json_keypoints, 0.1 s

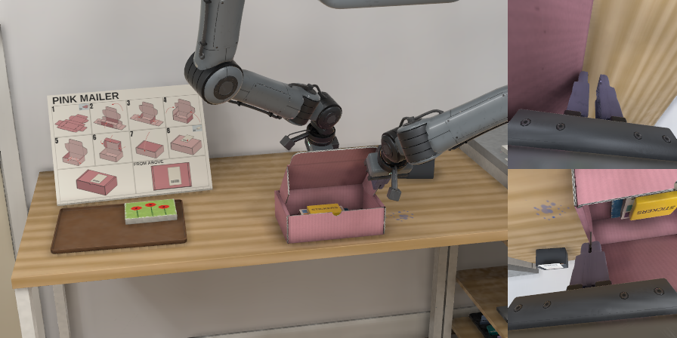R 276 -105 866, 69 -1 -72, -1 100 -2, 2. L 407 14 840, 34 0 -94, 94 -1 34, 15. Base. Camera -1344 467 1585, 92 -15 -37, -18 -98 -2
{"right": {"points": [192.6, -104.0, 952.1, 275.8, -116.1, 865.7, 275.6, -94.1, 865.3]}, "left": {"points": [366.3, 14.3, 953.2, 423.9, 13.9, 846.5, 391.0, 14.1, 834.5]}, "base": [0.0, 0.0, 0.000]}

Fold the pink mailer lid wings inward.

{"right": {"points": [192.0, -103.8, 951.7, 275.4, -122.1, 865.6, 275.1, -87.1, 865.0]}, "left": {"points": [366.4, 14.3, 953.2, 416.9, 13.9, 843.9, 398.1, 14.0, 837.0]}}
